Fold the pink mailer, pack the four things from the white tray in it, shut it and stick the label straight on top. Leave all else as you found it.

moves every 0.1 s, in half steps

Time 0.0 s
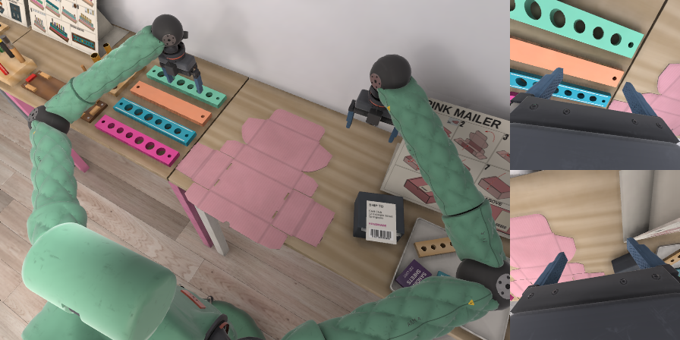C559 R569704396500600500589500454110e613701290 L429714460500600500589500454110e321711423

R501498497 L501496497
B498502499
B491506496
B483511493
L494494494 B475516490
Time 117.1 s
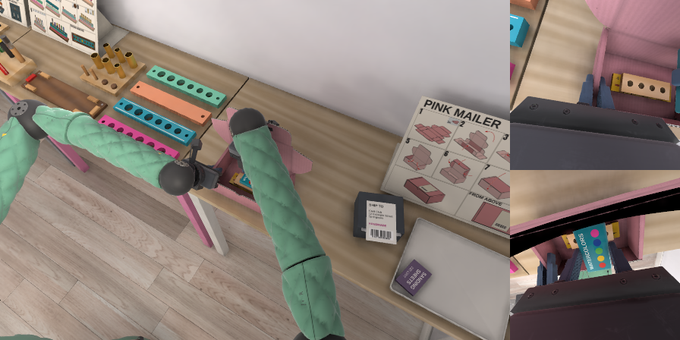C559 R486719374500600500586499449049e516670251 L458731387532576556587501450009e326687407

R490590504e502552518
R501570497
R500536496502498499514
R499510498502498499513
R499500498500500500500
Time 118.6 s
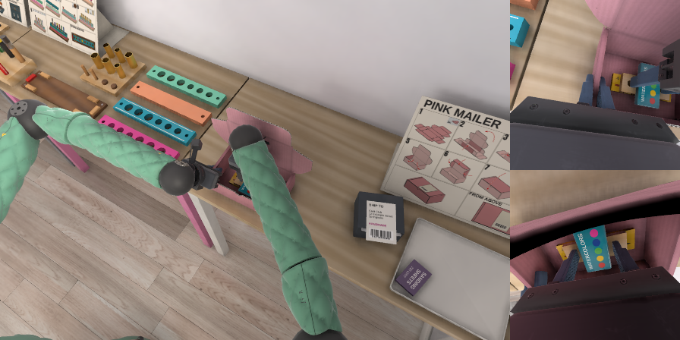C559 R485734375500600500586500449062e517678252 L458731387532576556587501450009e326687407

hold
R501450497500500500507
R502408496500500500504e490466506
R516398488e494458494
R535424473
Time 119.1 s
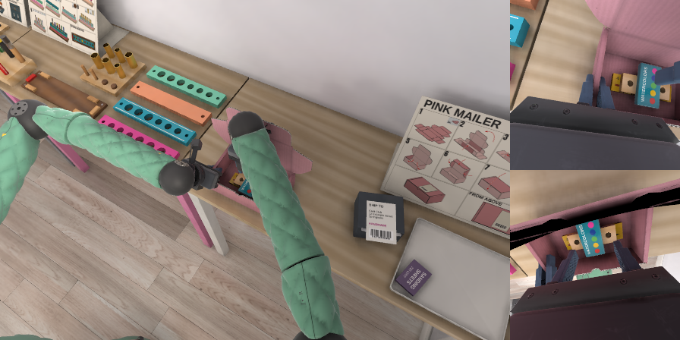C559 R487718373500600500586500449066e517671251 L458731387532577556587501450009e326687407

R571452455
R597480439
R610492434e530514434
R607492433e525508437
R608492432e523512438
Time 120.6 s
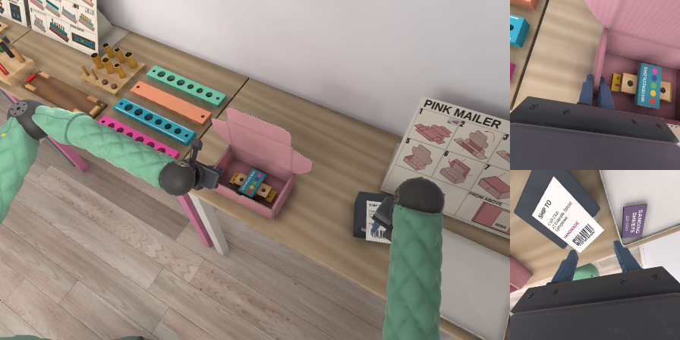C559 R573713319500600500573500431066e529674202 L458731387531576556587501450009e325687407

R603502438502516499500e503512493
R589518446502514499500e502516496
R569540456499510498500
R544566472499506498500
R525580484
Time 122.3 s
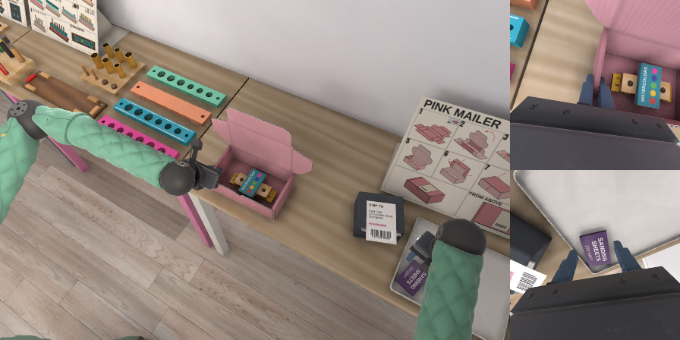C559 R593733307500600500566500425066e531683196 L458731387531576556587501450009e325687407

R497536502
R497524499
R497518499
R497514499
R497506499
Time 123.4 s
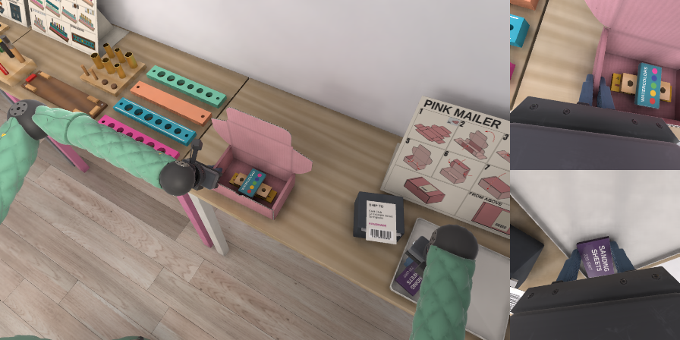C559 R593740307500600500567500425054e531686196 L458731387531576556587501450009e325687407

hold
hold
R496452500499500498490
R492408503
R487388506e494462528
R481400507500498500500e494464528
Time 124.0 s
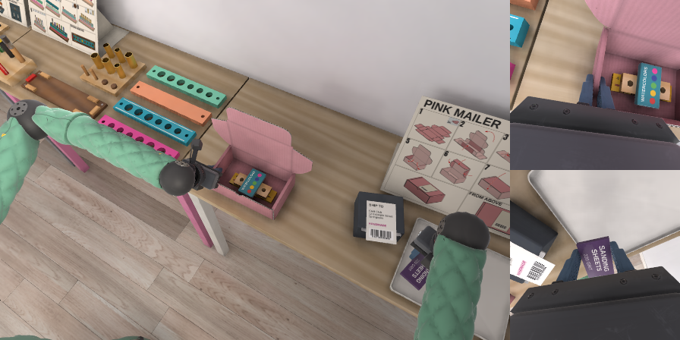C559 R592722308500600500567500425054e530680196 L458731387531576556587501450009e325687407

R462420519500496500500e495474529
R439446534500492500500e496480535
R417472548500488500500
R399486557500486500500
R393496560498486501500e496502543
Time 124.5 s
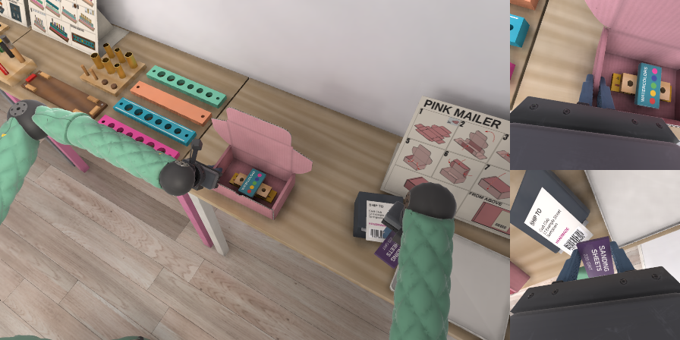C559 R572713320501600500574499432054e529675200 L458731387531576556587501450009e325687407

R388498563499484503500e495498548
R388498563501484502500e495496555
R387496564500484500500
R388496563500484500500
R388498563501484502500e490502567
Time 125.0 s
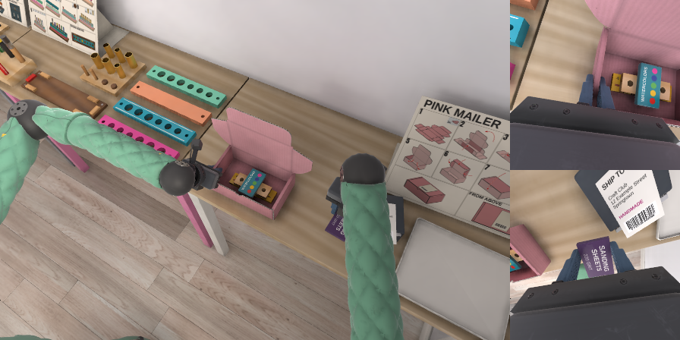C559 R543713338501600500583499444054e528673211 L458731387531576556587501450009e325687407

R391498564501488502500e486496572
R392496568500490500500e482494577
R396498568500494500500e480502585
R394500571e476502590
R395500573e472500591
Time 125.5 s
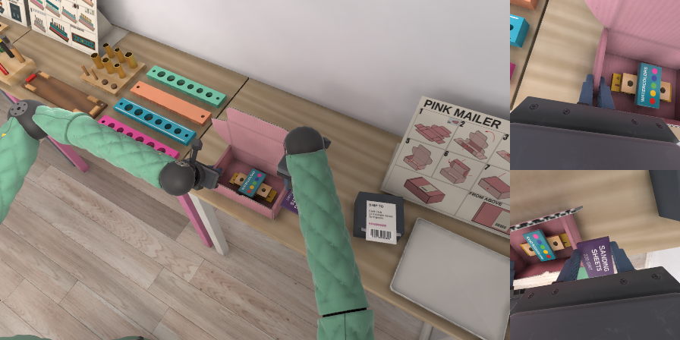C559 R515714357500600500586500449054e524671229 L458731387531576556587501450009e326687407

R399498573e469502593
R398498571e464500593
R398502571e461504595
R413512561e463510584
R428532550e469520571
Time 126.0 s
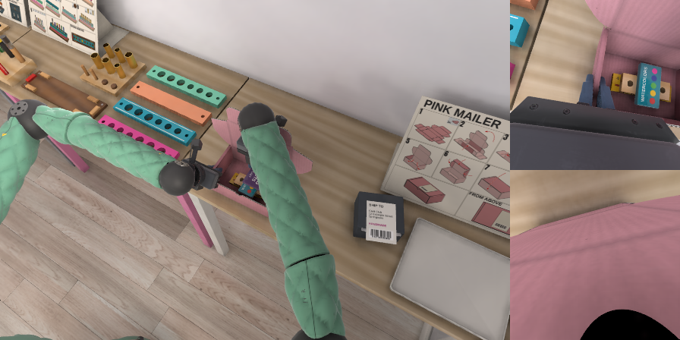C559 R491716377500600500586499449054e516669251 L458731387532576556587501450009e326687407

R459562528e484534546
R485582510
R499564498
R500532496500498500514
R498510497500498500513
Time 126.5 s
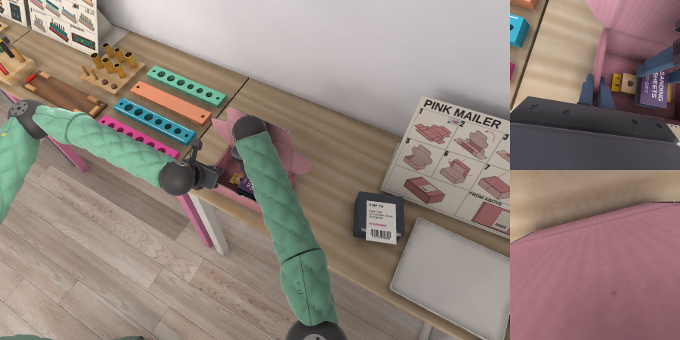C559 R487731379500600500586500450054e515676256 L458731387532576556587501450009e325687407

hold
hold
hold
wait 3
R502498496
hold
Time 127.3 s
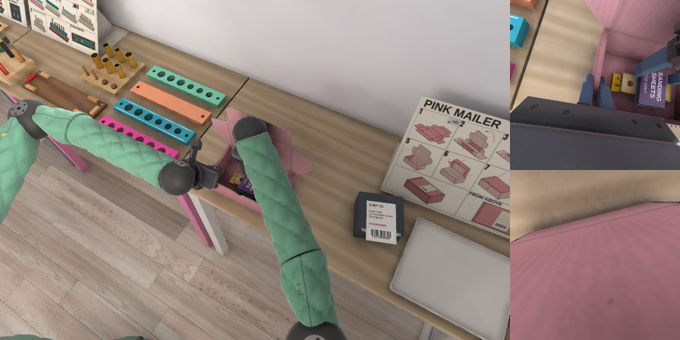C559 R487732379500600500586500450067e516677256 L458731387532576556587501450009e326687407

hold
hold
R499450498500500500507
R499406498501498497504e486460511
R501402494504484491500
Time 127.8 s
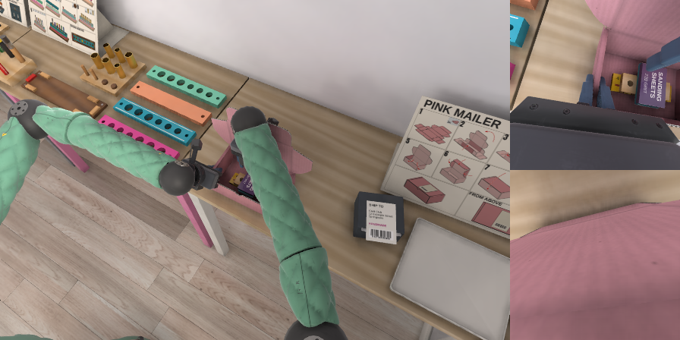C559 R487719379502600500588499452071e515672255 L458731387532576556587501450009e325687407

R504422491505468482500
R510444489507454474500
R511450488509442466500e499468484
R511456488509440466500e502468477
R510454489511438465500
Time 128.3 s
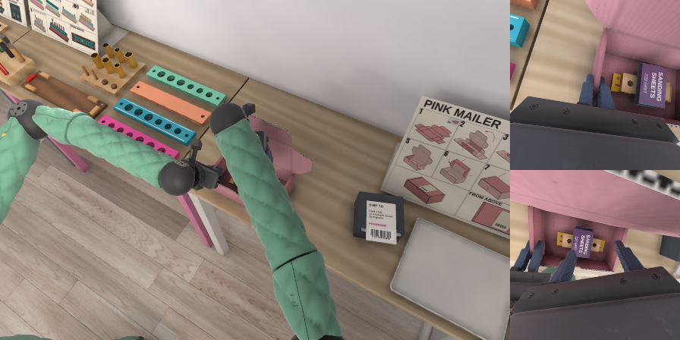C559 R490705376525596515597475497071e515661249 L458731387532576556587501450009e326687407

R510454489511438465500
R508456490509440466500
R508452490511440465500e513490461
R505454492511440465500e515490455
R505454492509440466500e517498452
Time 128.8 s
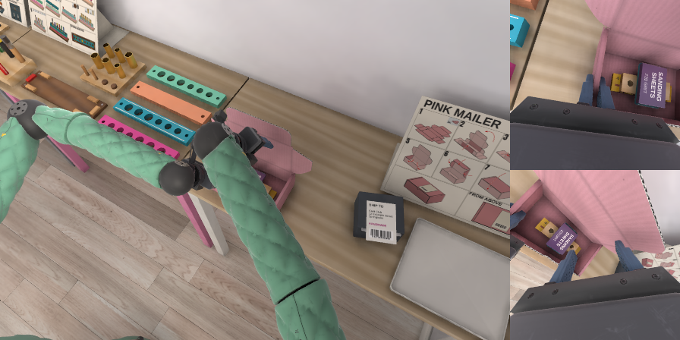C559 R492693374539582542570444544071e518655236 L458731387532576556587501450009e326687407

R505452492509438466500e517504452
R507450500510448470500e513504461
R513444513508456476500
R521444537505474485500
R532452558503488493500
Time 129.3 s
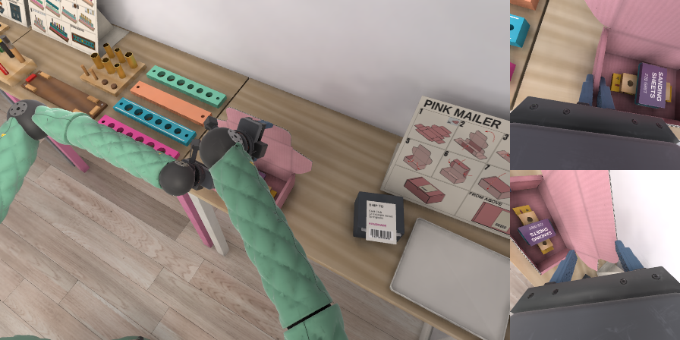C559 R497680379536571561536429561071e520654227 L458731387531576556587501450009e325687407

R534496569
R533540564e491530557
R522540538e494522539
Re497512521
hold
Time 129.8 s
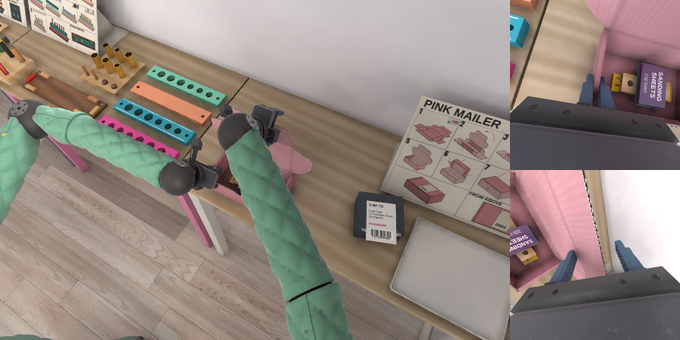C559 R503685390536571561536429561071e519656235 L458731387531576556587501450009e326687407

hold
R497498499
hold
hold
R496498500
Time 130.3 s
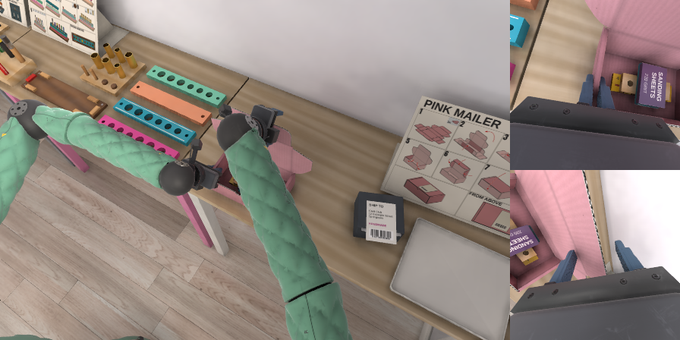C559 R503685390536570561536429561071e519656235 L458731387532576556587501450009e326687407

hold
hold
hold
R503510501500502500477
R503522501500502500462
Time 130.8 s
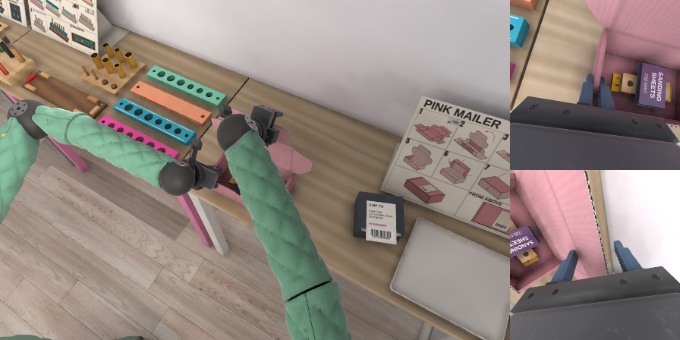C559 R503687390536571561536429561057e519657236 L458731387532576556587501450009e326687407

R500520496507502496500
R495514489514500492471
R495520489520500487500
R496516490526500486490
R495516492530500484489
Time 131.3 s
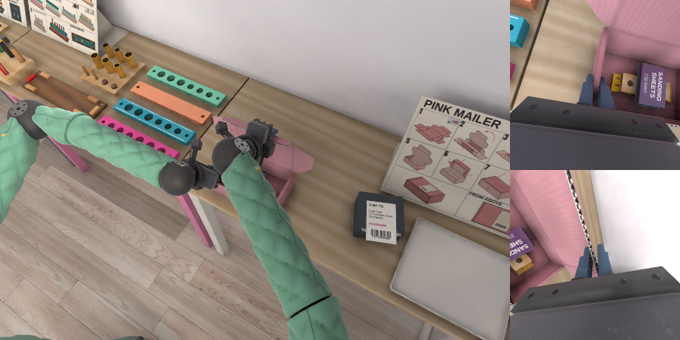C559 R502690388543555571528417548009e522662231 L458731387532576556587501450009e326687407

R496510493532500483500e515540486
R496506498526500486497e511538495
R500502504523500488500
R501500506521500489505
R501502506520500490500
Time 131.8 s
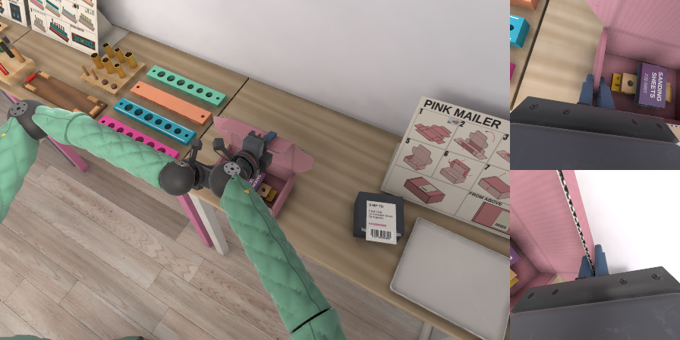C559 R502691388549532581517405528008e525670228 L458731387531576556587501450009e326687407

R501502506517500489500
R504502507517500489500
R504500507520500490500e504534507
R503500505520500490500
R503500505519500488500
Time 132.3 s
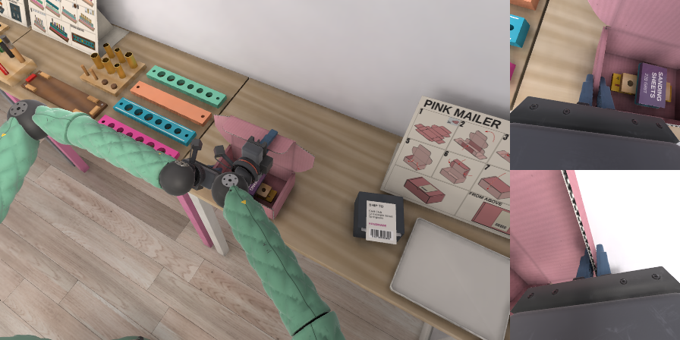C559 R503692390550514585507401512008e526677228 L458731387531576556587501450009e326687407

R504502507519500488500
R504502507519500488500
R503502505521500489500
R504502507525502487500
R504502507525502487510e499552517
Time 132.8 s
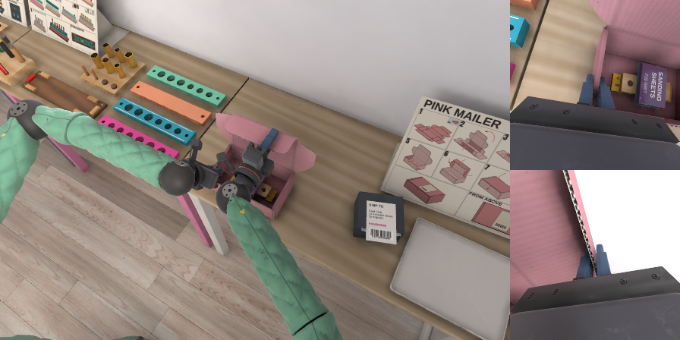C559 R504692392551491586496400492007e527688229 L458731387531576556587501450009e326687407

R500498500500500500500e499502506
R497492492472500515530e496452500
R494482490457500522500e491422501
R495482492456500523500e488418503
R495482492457500525500e484422508
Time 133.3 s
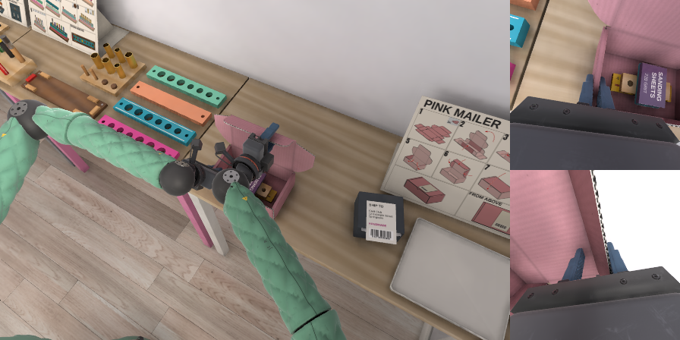C559 R503690390550523584512403520041e526675228 L458731387531576556587501450009e326687407

R490478488458500524500e482426509 L499500498501500502526
R475470464474500514500
R465462440488500507540 L497494495500500500536
R467460433495504508540 L486464474e503486498
R478456446493510511540 L476432454498502501540e502470496
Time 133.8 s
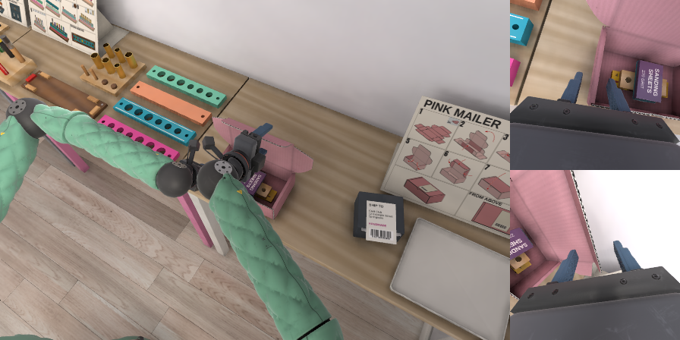C559 R497682378547543577524410536077e524662222 L456726383531576556587501450056e326685407

R496454472486518523533 L477420460493506504540e498466497
R514456496479526534500 L486420481486512508532e495468496
R522458510475532539500 L497420511479520516500e489472497
R525462510474534542500 L506418532472526520500e493478497
R523472507474532542500 L510416539468530520500e502480496
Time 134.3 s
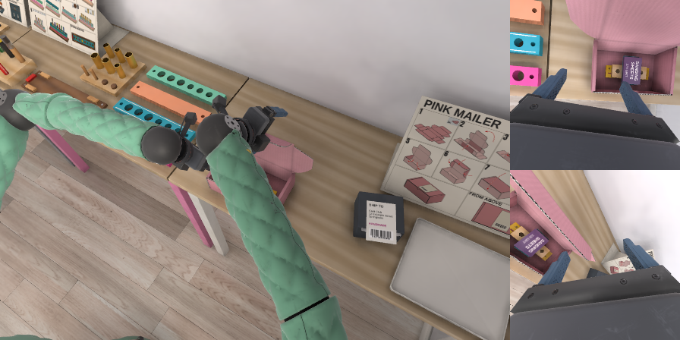C559 R502671378545572553562432540099e519652229 L455705384528589536577502436098e322675406

R522488505474532542500 L510414539468532520500
R522506505475532539500 L510416539468530520500
R522516505475532539500e480510562 L510416539469530522500
R522520505476532541500e479514565 L510416539469530522500
R521518503474532542500e478520566 L514420538471528521500
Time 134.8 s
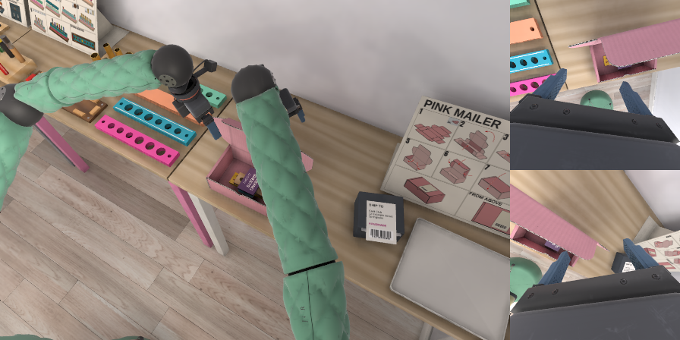C559 R508675380522595524592471528099e514651243 L458683395514599501555493417098e330668404

R518518505475532539500e477526569 L528446537477522517500e578480477
R518518505476534541500e475530573 L546468535483516511500e580466473
R518516505476532541500e474532571 L563498533492508505500e585478473
R515512505477528538500 L571514531e587502474
R508506505486518523500 L547516518501500502500e567510482
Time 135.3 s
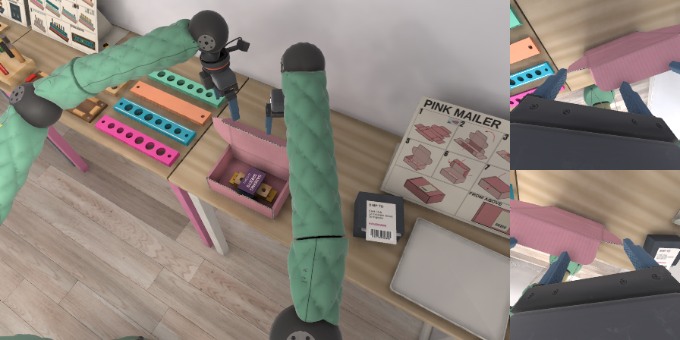C559 R513679382488599501599512502099e509656258 L473679404506599488547487413098e348661397

L515506505
R495494496
hold
R499498498500500500500
hold
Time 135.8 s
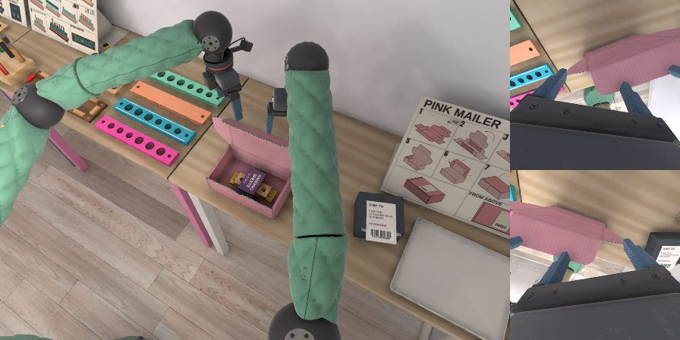C559 R513679381488599500599512500099e509657259 L474679404506599489547488413098e350661396

L501502502
L501500502
L497498499
hold
hold
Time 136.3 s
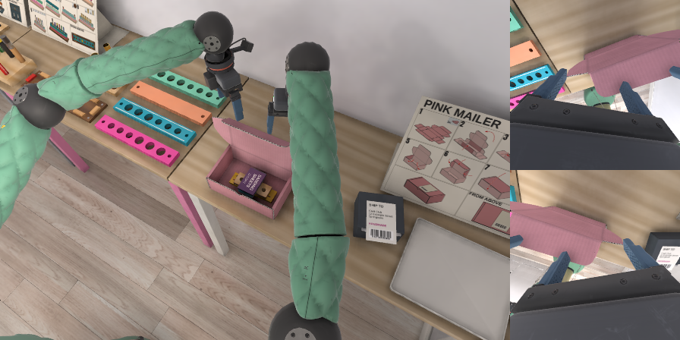C559 R513679381488599500599512500099e509657259 L474680405506599489547488413098e350662396

hold
R498516501 L499514498
R498534504500496500503 L496532498499498498503
R494544494498492501500 L492542491499502498500
R489542483499492503500 L488544481498508497504
